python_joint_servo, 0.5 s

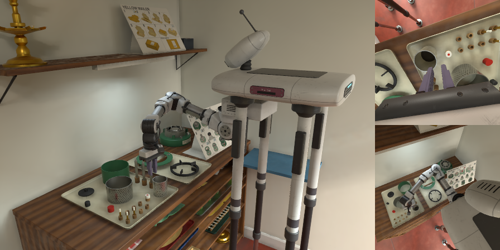R joints -1 107 -88 117 -74 84 -61, 443 375 997, 0 0 -100, 2 100 0, 20. Torso joints 664. Base. Camera -401 1225 1613, 57 -76 -31, -80 -59 -2
arm.servo_j([-0.022, 1.866, -1.539, 2.050, -1.291, 1.466, -1.061])
arm.gripper.move(0.020)
torso.move(0.664)
base.move(0.000, 0.000, 0.000)

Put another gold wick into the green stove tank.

arm.servo_j([-0.385, 1.818, -1.631, 1.704, -1.331, 1.480, -1.143])
